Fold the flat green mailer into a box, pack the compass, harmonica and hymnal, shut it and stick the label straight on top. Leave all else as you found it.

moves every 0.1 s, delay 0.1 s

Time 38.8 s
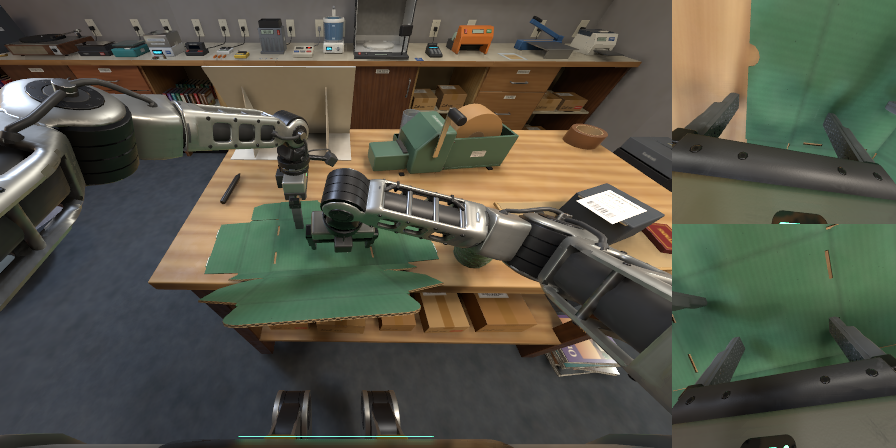C549 R504608326499595531600500504110e574568296 L478611355500600495505495400110e434532305 E500549

R500517501500498500500 L497502500499497500500
R500517502500498500500 L498502500499498500500
R501518502 L498503500499499500500
L499505500
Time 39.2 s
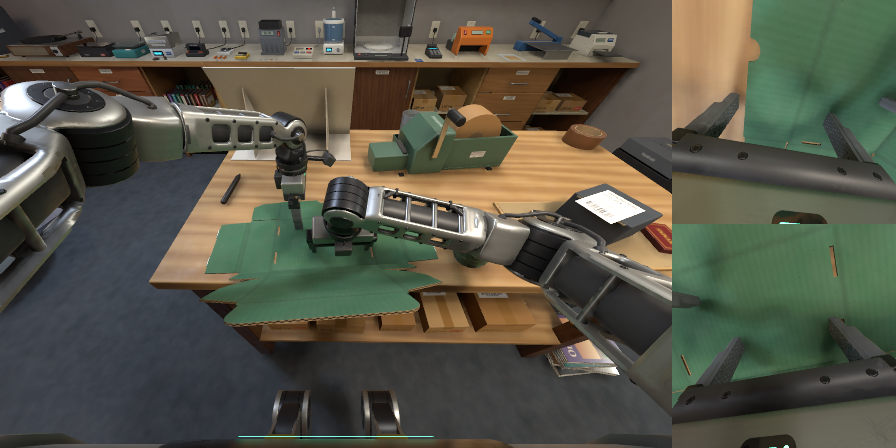C549 R503612327498595531600500506110e575570296 L476612355501600494508494400110e434533306 E500549

R501518501499498500500 L500504494
L501503488
L501503490
R501518502499498500500
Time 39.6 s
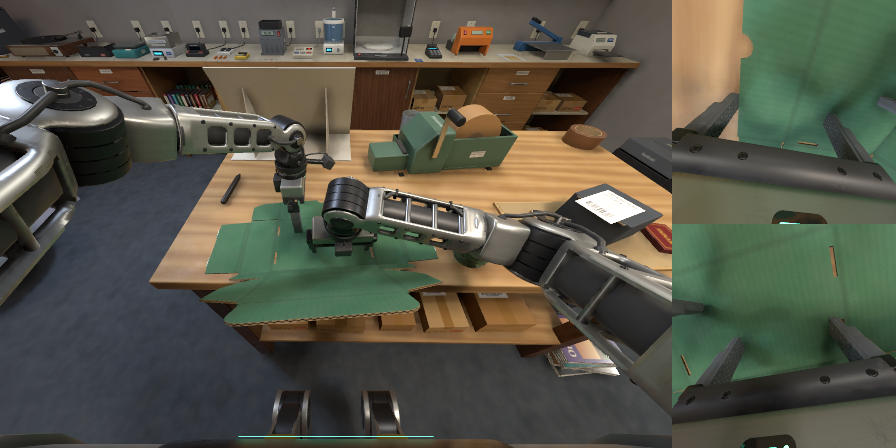C549 R503612326498595532600500507110e575570296 L476612353500600496508496400110e431532305 E500549

hold
hold
L503500494496501500500
L503497493494501499500
